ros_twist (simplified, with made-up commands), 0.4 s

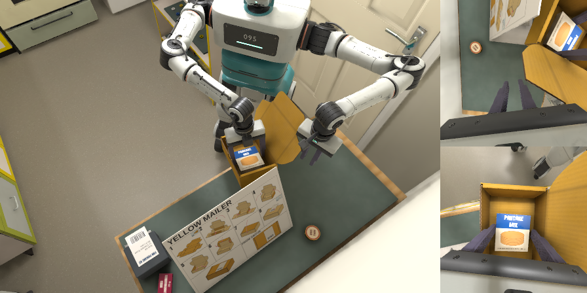R 478 122 955, 6 16 -98, -58 81 10, 98. L 440 326 1013, 0 0 -100, -34 -94 0, 27. Base. Camera 986 243 1961, -44 -20 -87, -37 93 -3

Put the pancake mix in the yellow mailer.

right_twist: {linear: {x: 0.000, y: 0.000, z: 0.000}, angular: {x: 0.00, y: 0.00, z: 0.00}}
right_gripper: {position: 0.099}
left_twist: {linear: {x: 0.000, y: 0.000, z: 0.000}, angular: {x: 0.00, y: 0.00, z: 0.00}}
left_gripper: {position: 0.027}
cmd_vel: {linear: {x: 0.000, y: 0.000}, angular: {z: -0.064}}
